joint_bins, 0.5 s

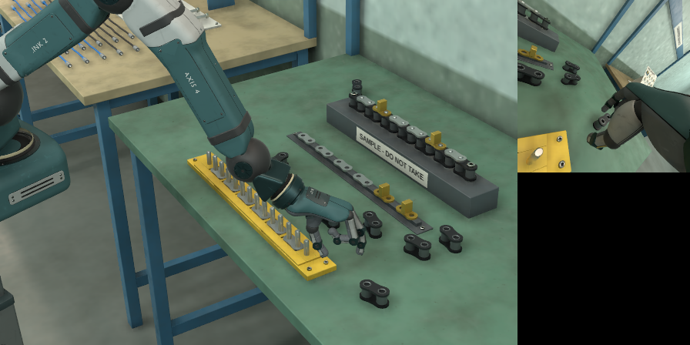R joints 59 46 108 -23 3, 392 -518 74, 13 -16 -98, 47 -86 21, 32, tips 15 15 124, 16 80 125, 6 44 73. Torso joints 743. Base. Camera -566 -1304 950, 60 62 -50, 70 -72 -5

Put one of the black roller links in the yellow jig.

143 155 96 109 141 68 128 129 128 128 127 128 128 128 129 128 128 128 128
